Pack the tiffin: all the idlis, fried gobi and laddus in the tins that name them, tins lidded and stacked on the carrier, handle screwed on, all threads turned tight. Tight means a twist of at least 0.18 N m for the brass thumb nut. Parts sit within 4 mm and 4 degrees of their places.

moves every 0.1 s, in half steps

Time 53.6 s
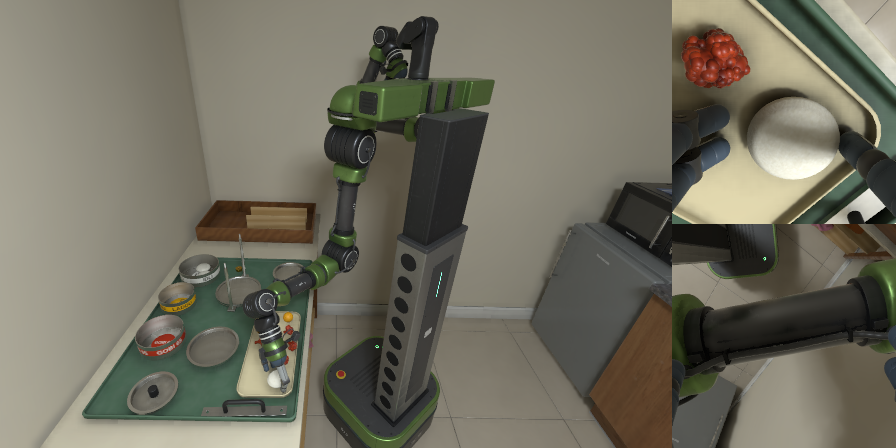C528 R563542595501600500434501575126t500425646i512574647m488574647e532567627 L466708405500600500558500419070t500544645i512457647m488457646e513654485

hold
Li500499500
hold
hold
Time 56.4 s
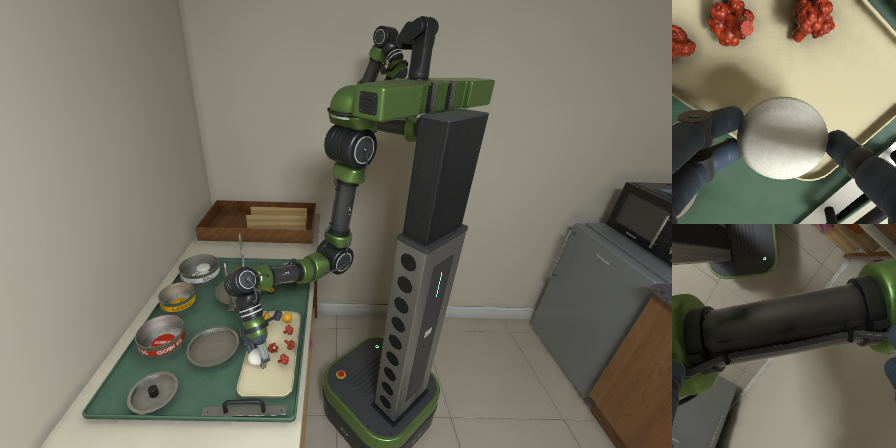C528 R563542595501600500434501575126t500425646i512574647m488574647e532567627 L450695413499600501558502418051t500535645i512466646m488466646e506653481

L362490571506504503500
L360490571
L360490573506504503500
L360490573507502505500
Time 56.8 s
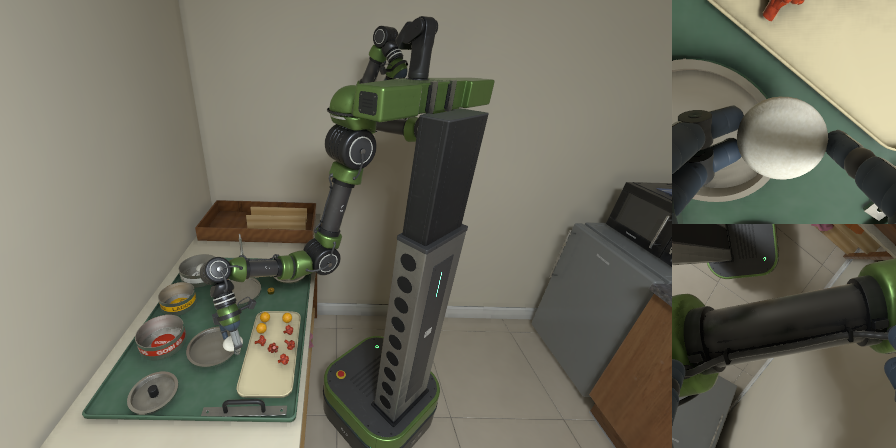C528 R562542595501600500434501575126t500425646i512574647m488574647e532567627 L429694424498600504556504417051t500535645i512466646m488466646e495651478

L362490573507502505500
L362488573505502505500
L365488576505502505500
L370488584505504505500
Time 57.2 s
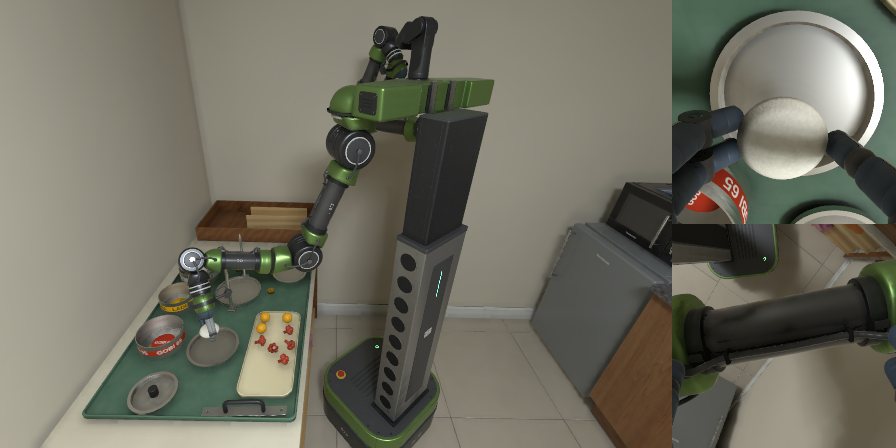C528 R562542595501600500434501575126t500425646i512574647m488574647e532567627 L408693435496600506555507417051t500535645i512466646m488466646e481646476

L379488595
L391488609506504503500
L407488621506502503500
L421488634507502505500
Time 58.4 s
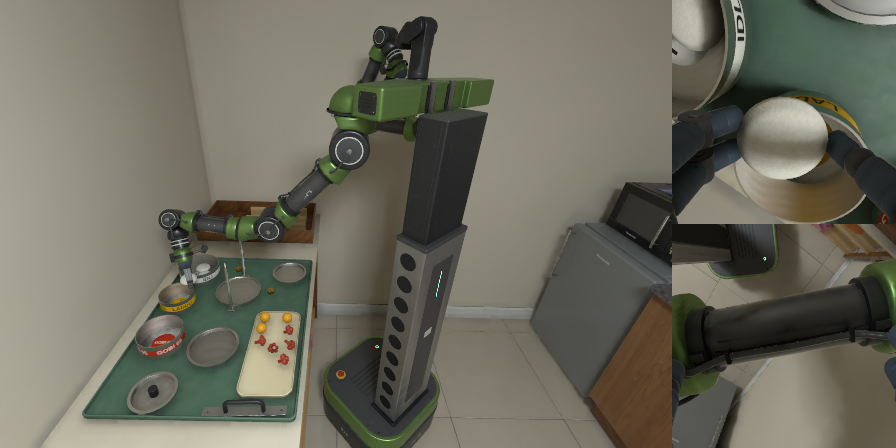C528 R562542595501600500434501575126t500425646i512574647m488574647e532567627 L371689494492599514551516416051t500535645i512466646m488466646e453629494

L449488644505502505500
L450488638504504503500
L459490616504502503500
L469490589
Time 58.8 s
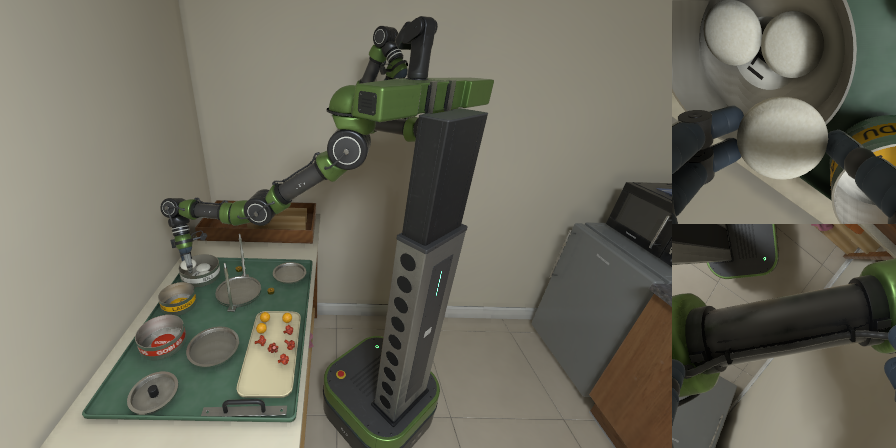C528 R563542595501600500434501575126t500425646i512574647m488574647e532567627 L362688515491598516549519415051t500535645i512466646m488466646e443617504

L483492557
hold
L500496512502500502500
hold
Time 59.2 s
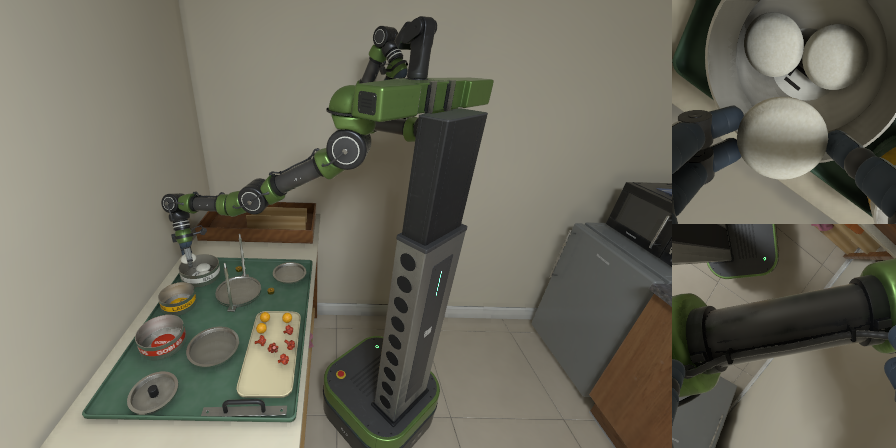C528 R562542595501600500434501575126t500425646i512574647m488574647e531567627 L360688523490598517549520415051t500535645i512466646m488466646e440611508

hold
L504496499
hold
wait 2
L506494497
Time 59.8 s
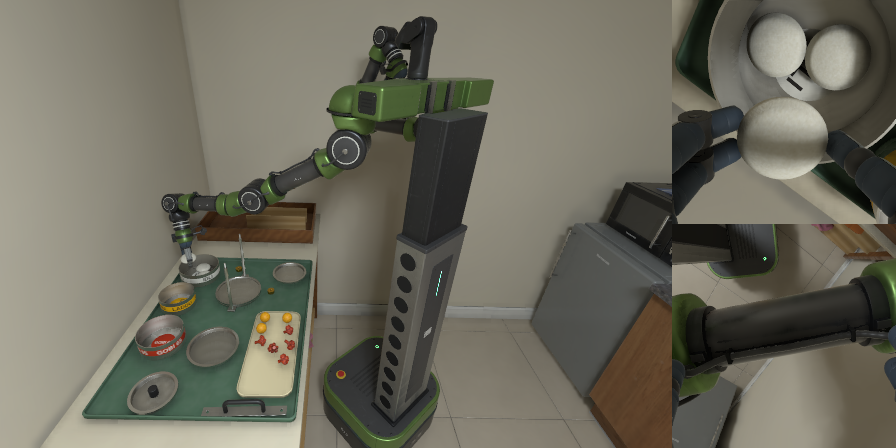C528 R563542595501600500434501575126t500425646i512574647m488574647e532567627 L360688523490598518549521415051t500535645i512466646m488466646e440611508

hold
hold
hold
hold
L506504501495500509500
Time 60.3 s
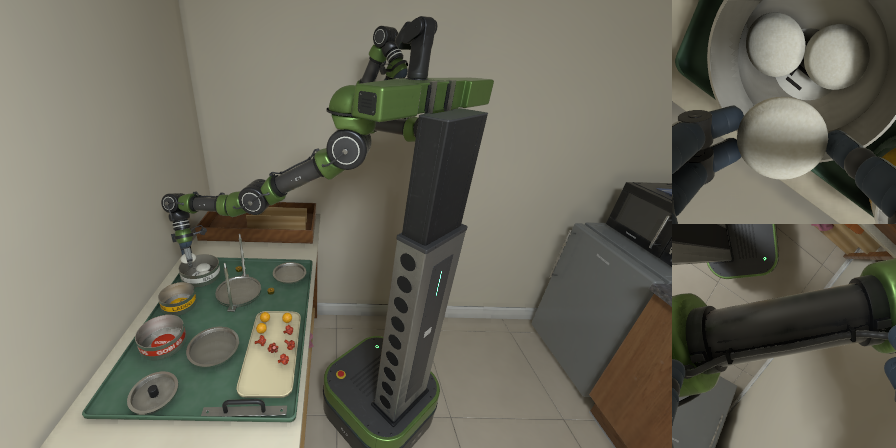C528 R563542595501600500434501575126t500425646i512574647m488574647e532567627 L360687523490598518549521415051t500535645i512466646m488466646e440611508

L506512501490498517500
L510522503482494531500
L510528503479492539500
L510542503480492535500
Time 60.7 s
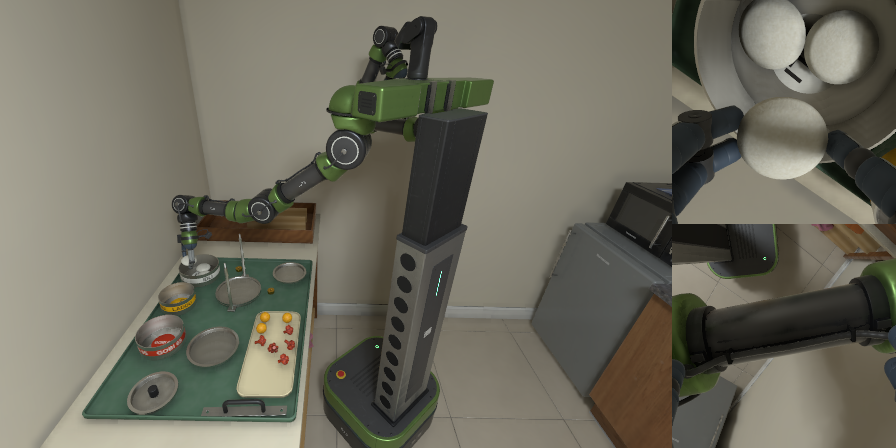C528 R562542595501600500434501575126t500425646i512574647m488574647e532567627 L360691523475596509548521415051t500535645i512466646m488466646e447620509

L508554501
L504558499
L504556497
L502546500
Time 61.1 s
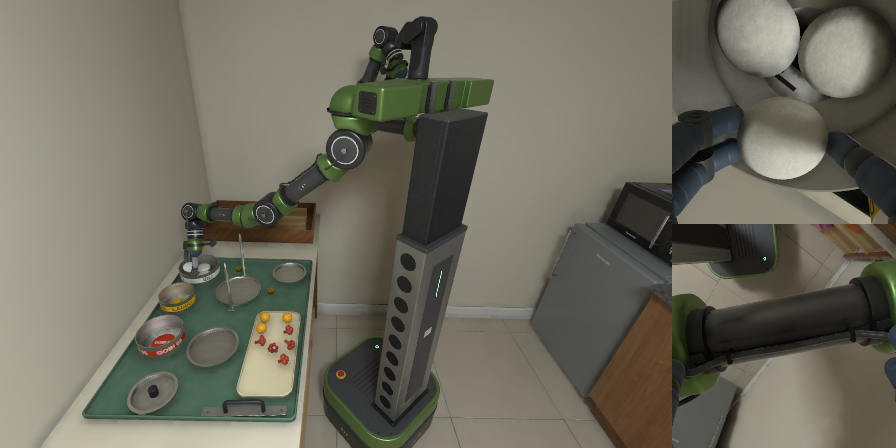C528 R563542595501600500434501575126t500425646i512574647m488574647e531567627 L360700523468595505549521415051t500535645i512466646m488466646e451624510

L504536499
L506522499
hold
hold
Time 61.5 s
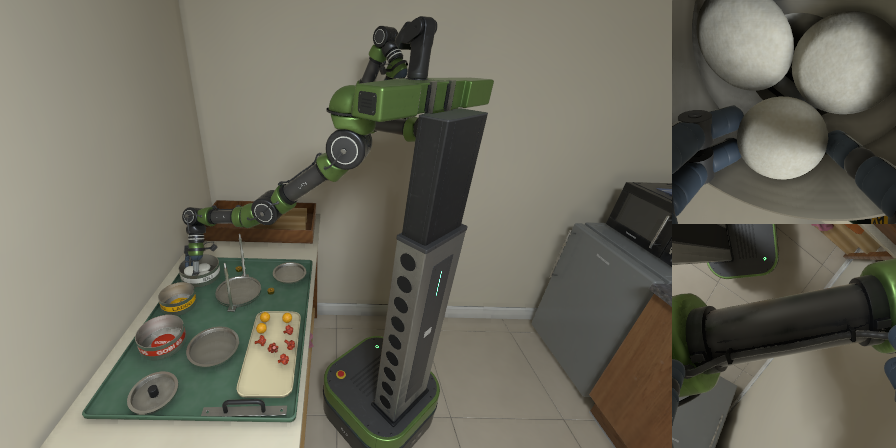C528 R563542595501600500434501575126t500425646i512574647m488574647e531567627 L360704523468595505549521415051t500535645i512466646m488466646e449622510

L504498499
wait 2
Li500502500m500502500
Lt500499500i500501500m500501500
Lt500501500i500499500m500499500
L504492499t500502500i500498500m500498500
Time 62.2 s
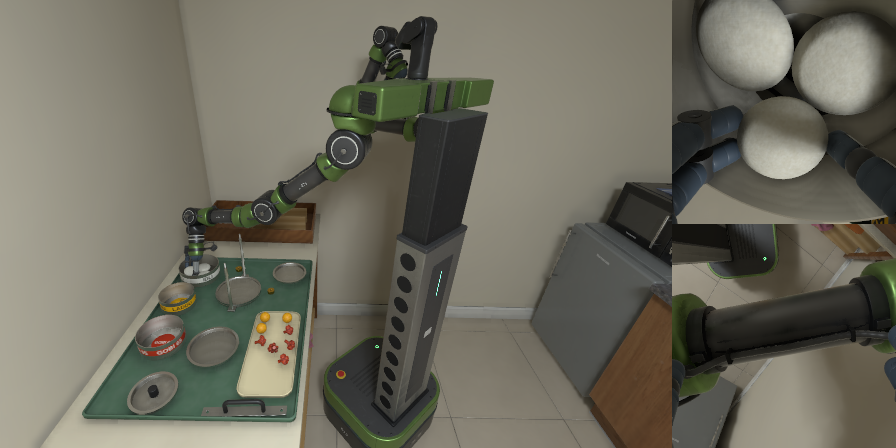C528 R563542595501600500434501575126t500425646i512574647m488574647e531567627 L360704523468595505549521415053t500536645i512466646m488465646e449622510

L504474499t500503500i500497500m500497500
L504452497
L509426489
L515410476500502500500
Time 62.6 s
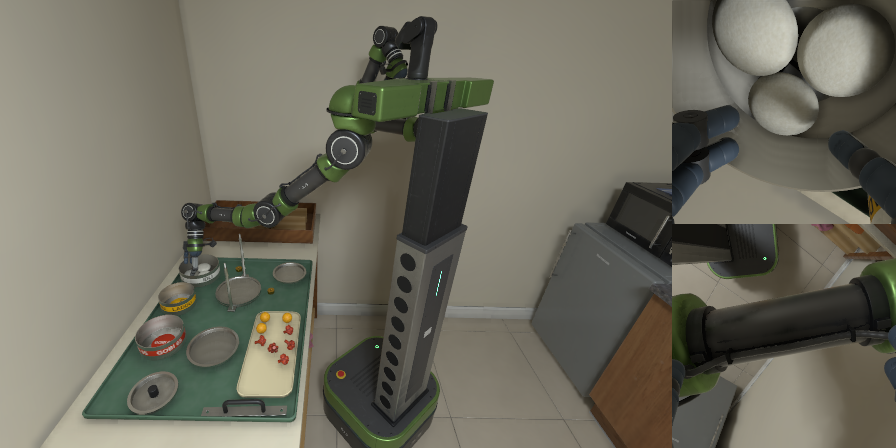C528 R562542595501600500434501575126t500425646i512574647m488574647e531567627 L361697522468595505548521415058t500538645i512463646m488463646e451624510

L531414443497506496500i500499500
L547426411497512494500
L559442383495514493500
L565450368495516491500
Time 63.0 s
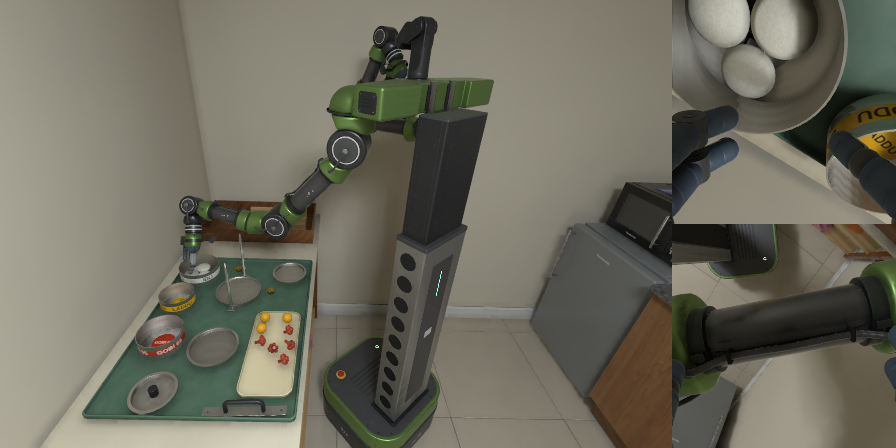C528 R563542595501600500434501575126t500425646i512574647m488574647e531567627 L367686510471595505544518412058t500538645i512463646m488463646e458632504

L569456364495516491500
L568458362494516489500
L568458362495516491500
L569458364495518491500
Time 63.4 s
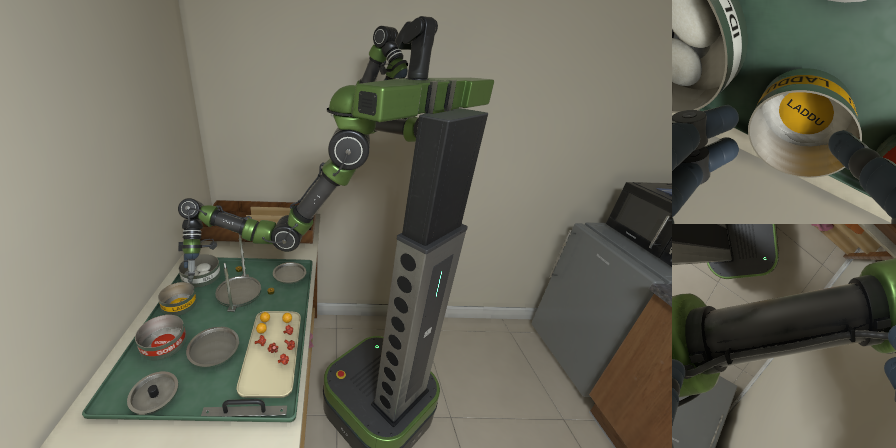C528 R563542595501600500434501575126t500425646i512574647m488574647e531567627 L376680489476597505537514408058t500538645i512463646m488463646e467640495

L571460363495518491500
L575462365494518489500
L586470370494516489500
L597478380494518489500
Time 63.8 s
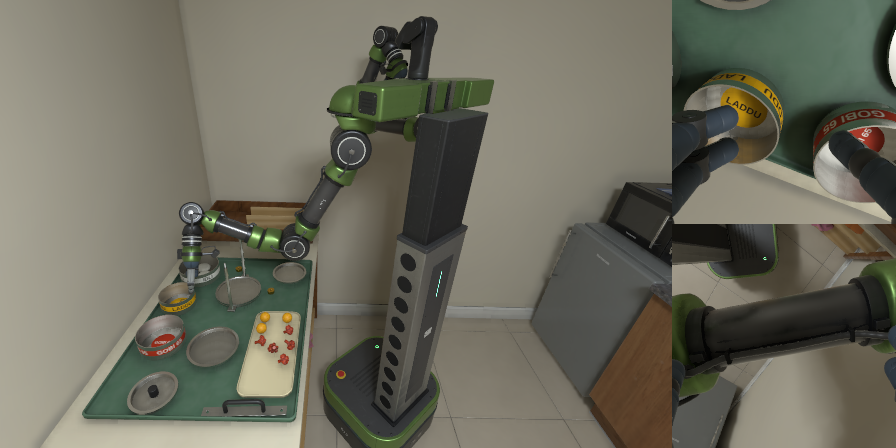C528 R563542595501600500434501575126t500425646i512574647m488574647e532567627 L387675468482598505529510405058t500538645i512463646m488463646e474644488

L615494396494518489500
L628504414494518489500
L640518433494518489500
L646526448495518491500
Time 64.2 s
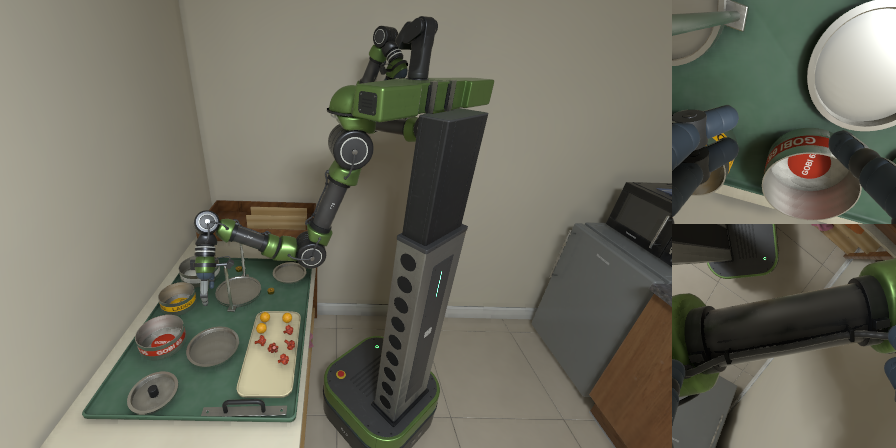C528 R563542595501600500434501575126t500425646i512574647m488574647e532567627 L406676455488599504520507402058t500538645i512463646m488463646e487649484

L648532458495518491500
L650534462495516491500
L650534462495516491500
L650536462495516491500
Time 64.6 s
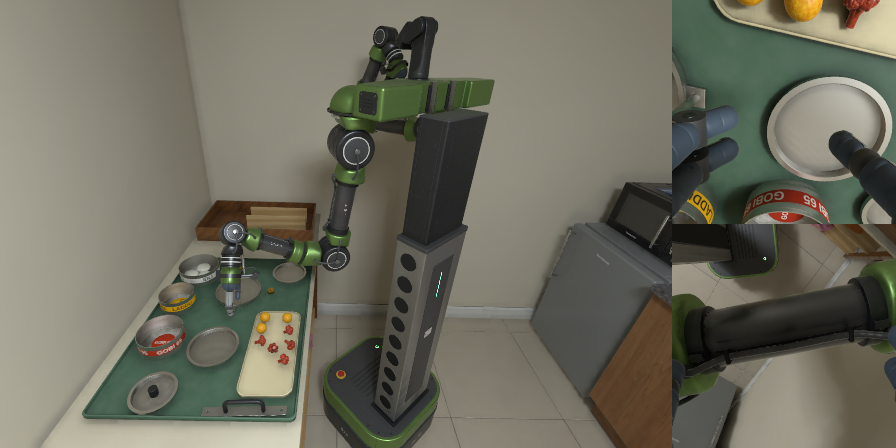C528 R563542595501600500434501575126t500425646i512574647m488574647e531567627 L428681449492600502512503401058t500538645i512463646m488463646e506653487

L650536462494516489500
L649538464494516489500
L639544465497516490500
L625552471497514492500
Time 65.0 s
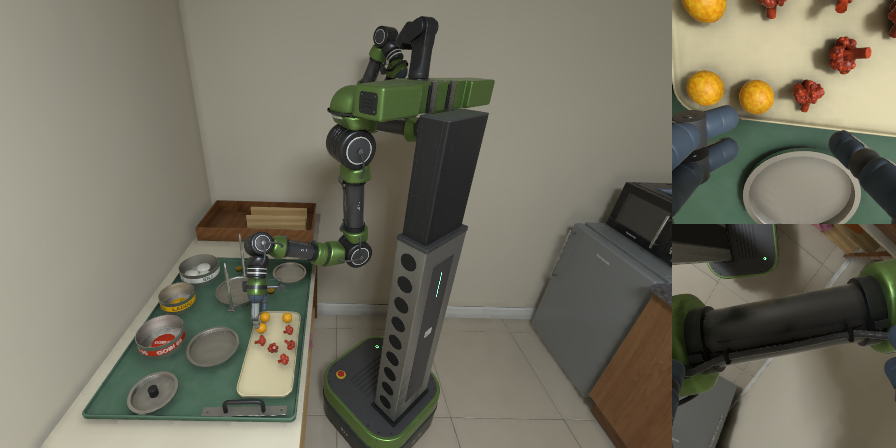C528 R563542595501600500434501575126t500425646i512574647m488574647e531567627 L450687443498600501503501400058t500538645i512463646m488463646e525653493

L590556480
L555554489
L525540493498502498500
L510524497
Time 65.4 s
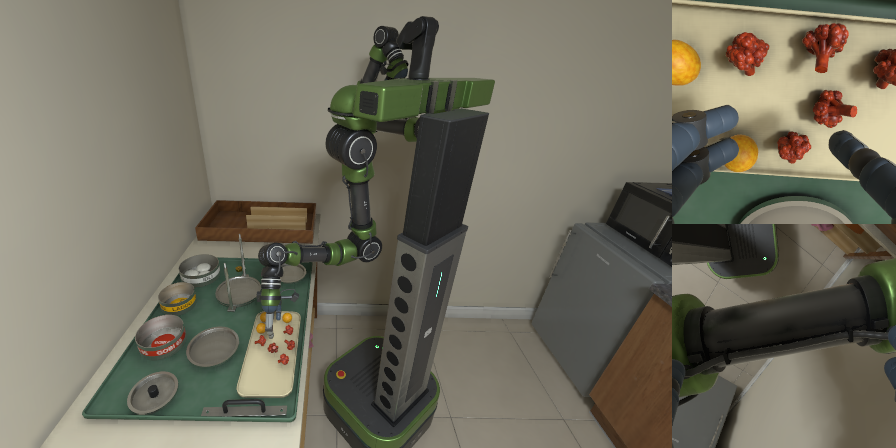C528 R563542595501600499434501575126t500425646i512574647m488574647e531567627 L459695441500600500500500400058t500538645i512463646m488463646e534652499

hold
hold
hold
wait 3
L500502498
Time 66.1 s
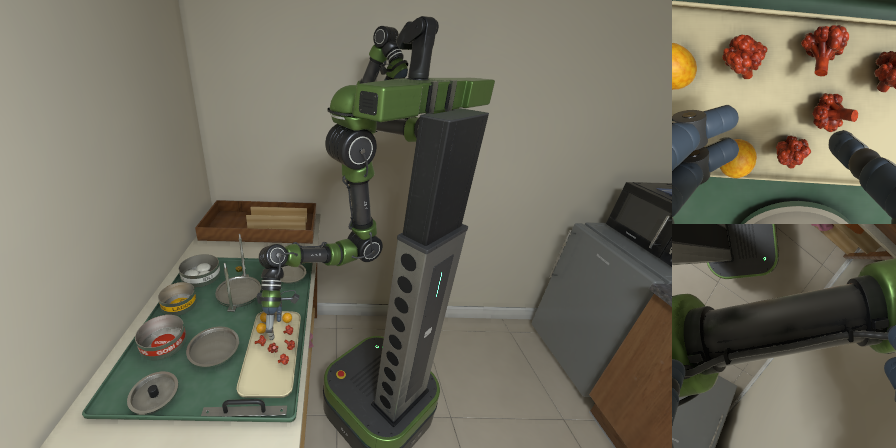C528 R563542595501600500434501575126t500425646i512574647m488574647e531567627 L459696441500600500500500400058t500538645i512463646m488463646e535652499

hold
hold
hold
hold
L503500477t500495500i500505500m500505500
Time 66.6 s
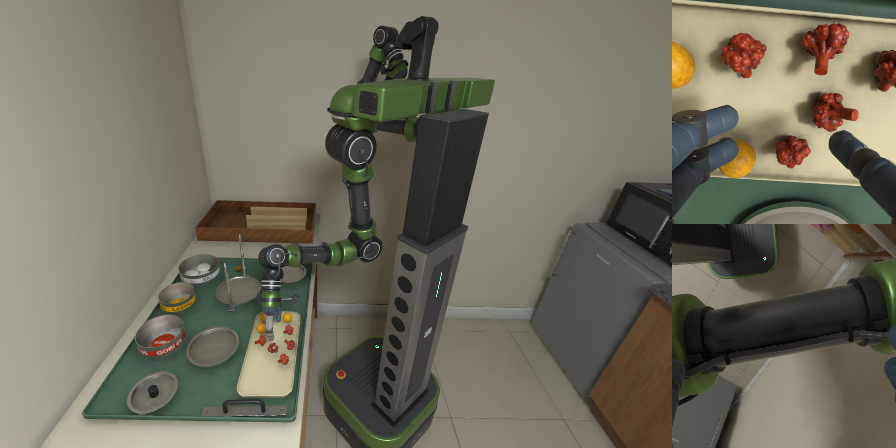C528 R563542595501600500434501575126t500425646i512574647m488574647e531567627 L459696441500600500500500400058t500538645i512463646m488463646e534652499

L506500457
L506500441502498500500t500499500i500501500m500501500
L508498440t500496500i500503500m500503500
L506498455t500499500i500502500m500501500
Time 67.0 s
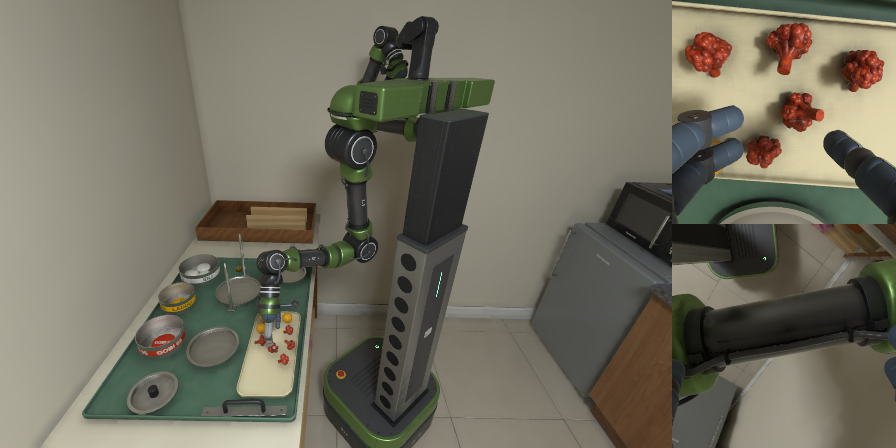C528 R563542595501600499434501575126t500425646i512574647m488574647e532567627 L459696433500600501501501400050t500534645i512467646m488467646e530652499

Lt500496500m500502500
Lt500501500i500501500
Lt500501500
Lt500501500
hold
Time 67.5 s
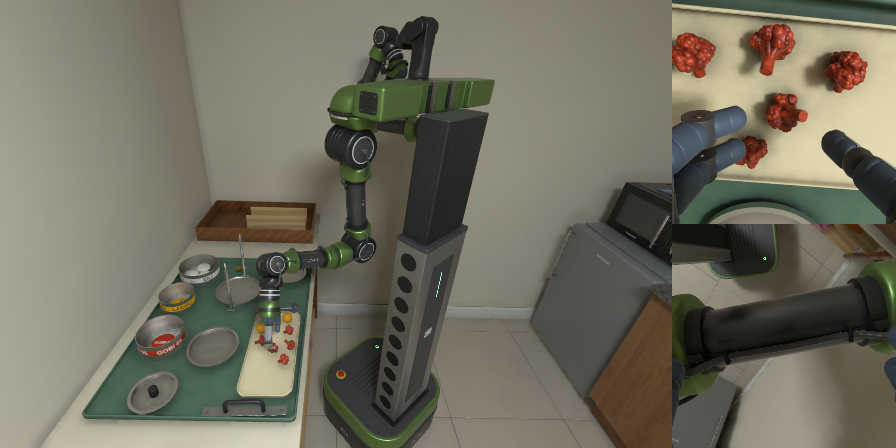C528 R563542595501600500434501575126t500425646i512574647m488574647e532567627 L460696431500600500501500400048t500533645i512468646m488468646e529653498

L502500498500502500500
L500508498498512500500
L500518498498524500500
L500536498498530500500
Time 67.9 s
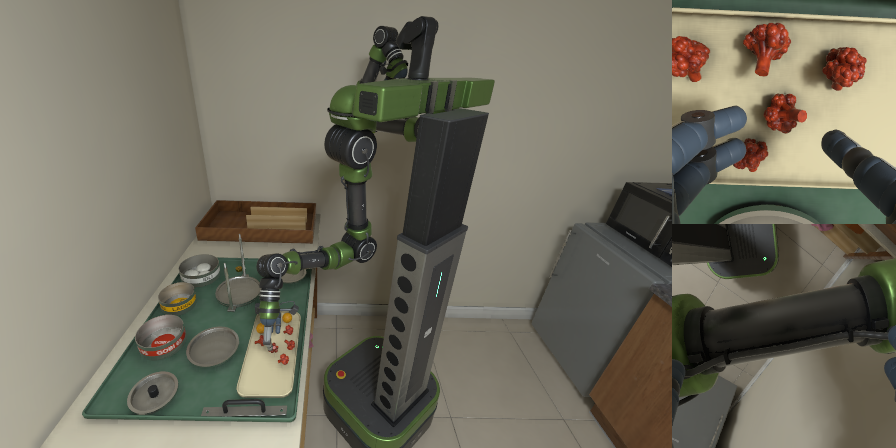C528 R563542595501600500434501575126t500425646i512574647m488574647e531567627 L460698431500600500494500400048t500533645i512468646m488468646e529653499

L502548498500528500500
L502554500500520500500
L502550500
L502542500
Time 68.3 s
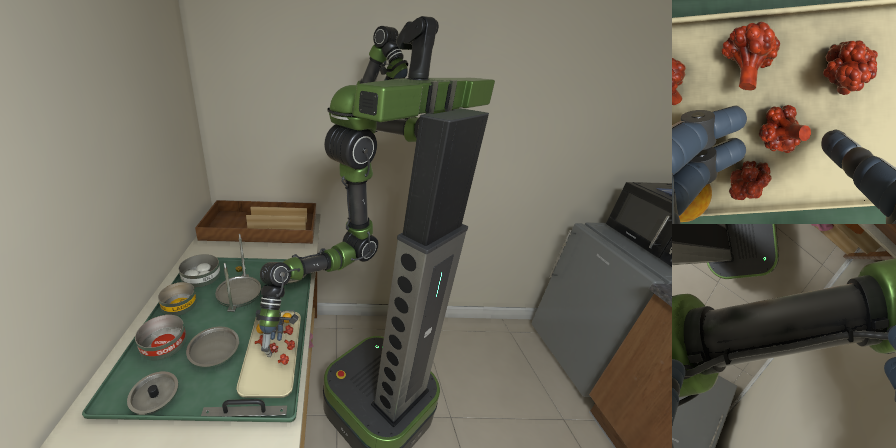C528 R563542595501600499434501575126t500425646i512574647m488574647e532567627 L459705431500600500484500401048t500533645i512468646m488468646e531652500

L502534498
L502524498
hold
hold
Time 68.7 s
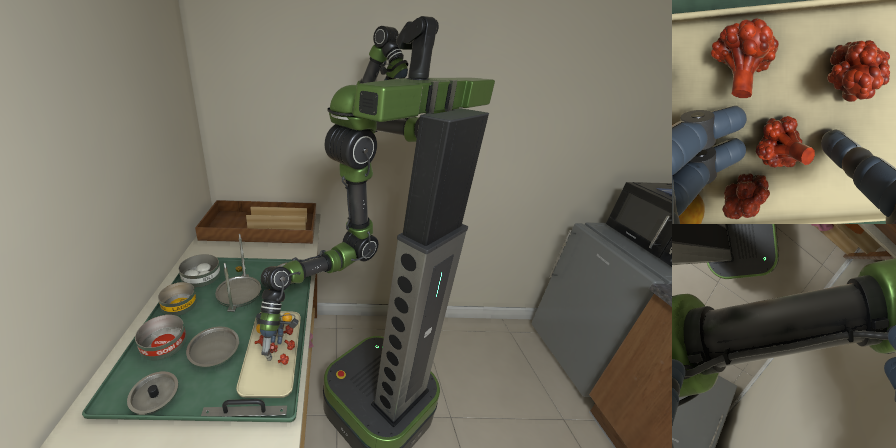C528 R563542595501600499434501575126t500425646i512574647m488574647e531567627 L459708431500600500483500401048t500533645i512468646m488468646e531652500

hold
hold
Lm500500501
hold
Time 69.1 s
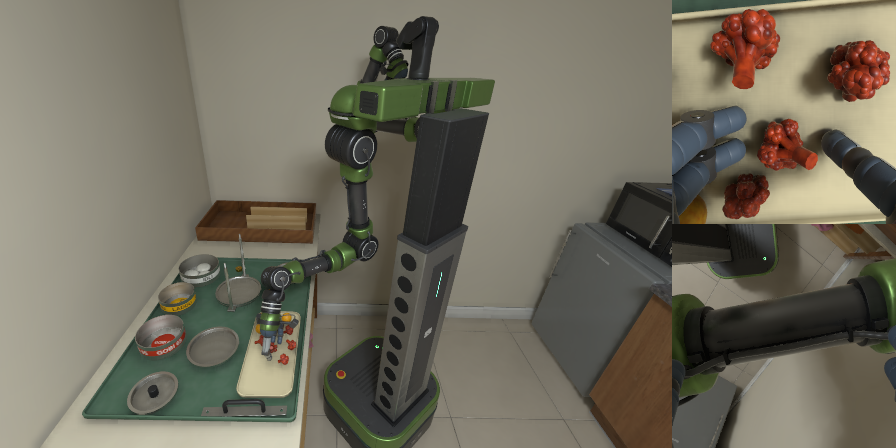C528 R563542595501600499434501575126t500425646i512574647m488574647e532567627 L459708431500600500483500401048t500533645i512468646m488468646e531652500

Li500500501
hold
L502502500
L502494500
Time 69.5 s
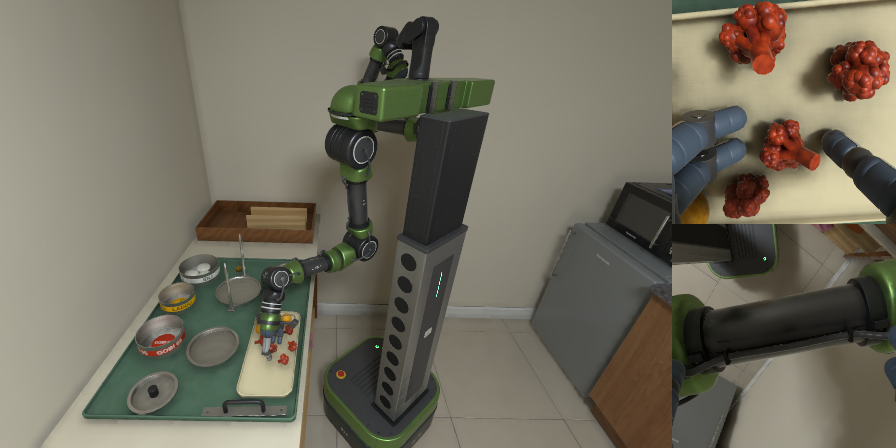C528 R563542595501600499434501575126t500425646i512574647m488574647e532567627 L459708431500600500483500401048t500533645i512468647m488468647e531652500

L502492500
hold
hold
hold
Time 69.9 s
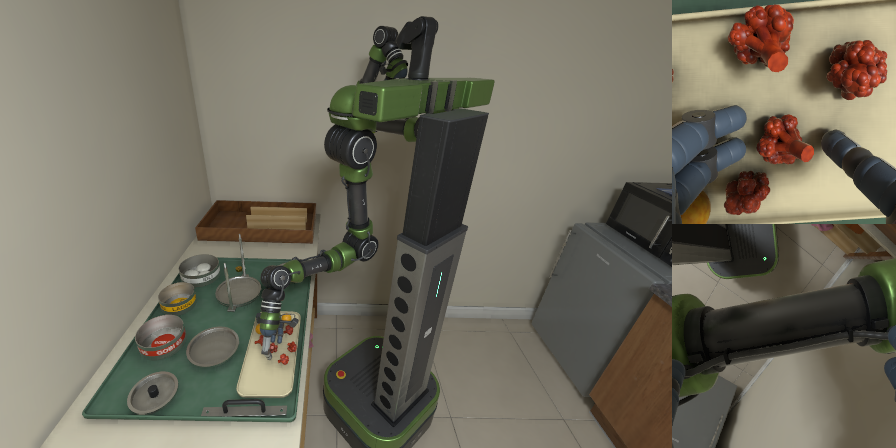C528 R563542595501600500434501575126t500425646i512574647m488574647e531567627 L459708431500600500484500401049t500533645i512468647m488468647e531652501

Li500500499
hold
Lt500499500i500502499m500502499
Lt500495500i500505500m500506499
hold
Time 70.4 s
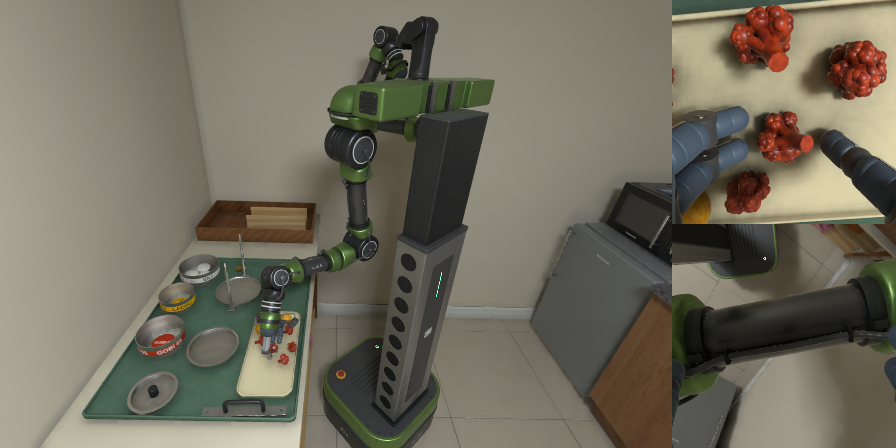C528 R563542595501600500434501575126t500425646i512574647m488574647e531567627 L459707431500600500484500401046t500532645i512469646m488470646e531652501

Lt500495500i500504500m500505500
Lt500495500i500505500m500504500
Lt500495500i500505500m500504500
Lt500495500m500504500
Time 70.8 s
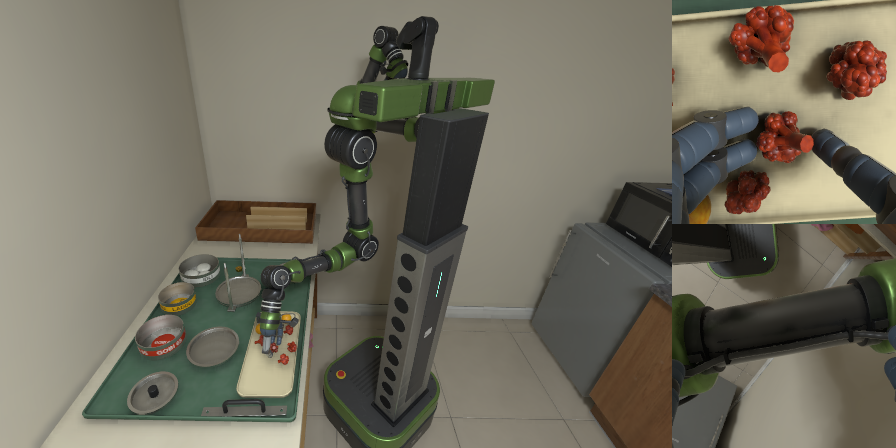C528 R563542595501600500434501575126t500425646i512574647m488574647e531567627 L460707431500600500484500401032t500525645i512476646m488476646e531652501

Lt500495500i500504500m500504500
Lt500495500i500504500m500504500
Lt500495500i500504500m500504500
Lt500495500i500504500m500504500
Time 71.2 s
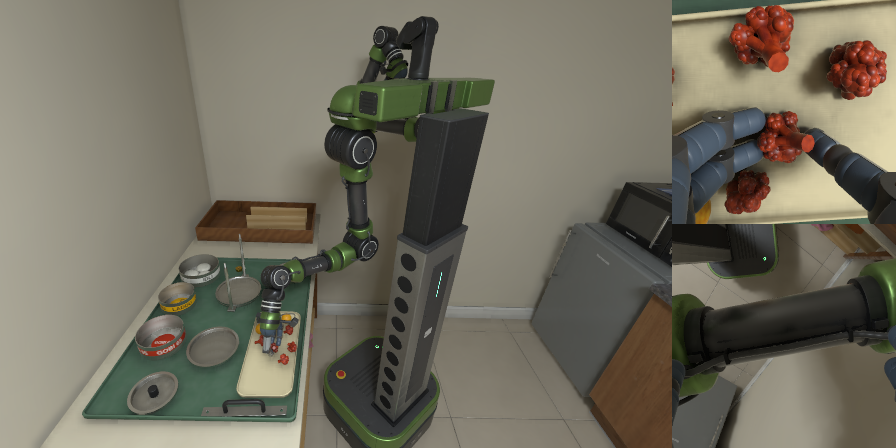C528 R563542595501600500434501575126t500425646i512574647m488574647e531567627 L459707431500600500484500401022t500519645i512480646m488480646e531652501

Lt500495500i500504500m500504500
Lt500499500i500501500m500500501
Lt500497498i500502499m500502499
hold
